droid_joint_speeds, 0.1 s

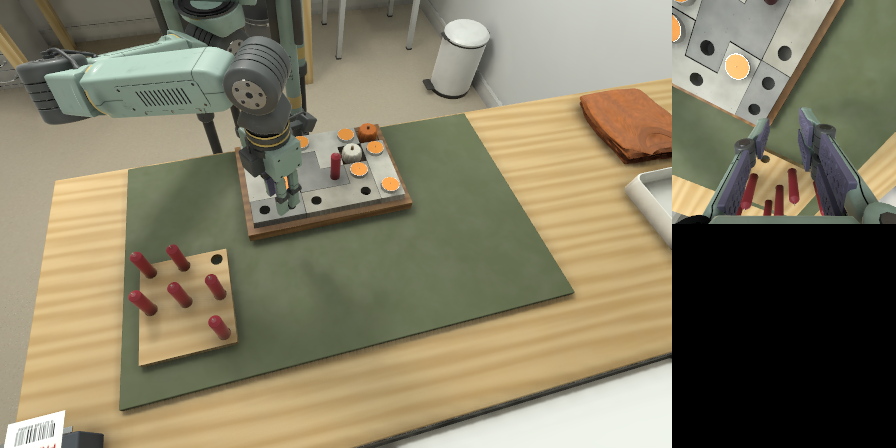R joints 32 107 -68 107 -66 105 -55, 616 182 155, -1 1 -100, 69 72 0, 33. Torso joints 618. Base. Camera 1011 282 701, -53 0 -85, -4 100 3

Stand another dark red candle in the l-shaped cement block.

[0.29, 0.15, -0.35, -0.47, -0.07, -0.19, -0.83, 0.72, -0.005, 0.000, 0.000, 0.00]
